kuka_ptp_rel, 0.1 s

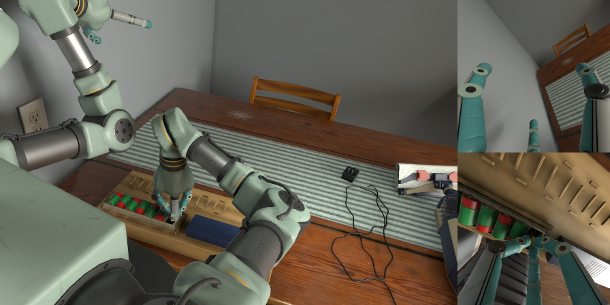R joints 71 3 -73 93 -160 134 -64, 448 63 78, 1 0 -100, 16 -99 0, 2, tips 0 -13 146, 5 3 146, -6 4 145. L joints 73 -4 18 121 52 -158 131, 586 335 473, 93 20 -31, 18 -98 -10, 142, tips 0 82 147, 71 -41 147, -71 -41 147. Torso joints 298. Camera -62 -308 675, 76 36 -55, 48 -87 9

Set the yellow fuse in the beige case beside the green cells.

R: PTP_REL {A1 0.26, A2 0.07, A3 -0.44, A4 -0.03, A5 0.77, A6 -0.73, A7 0.61}
R: GRIP(0.0)
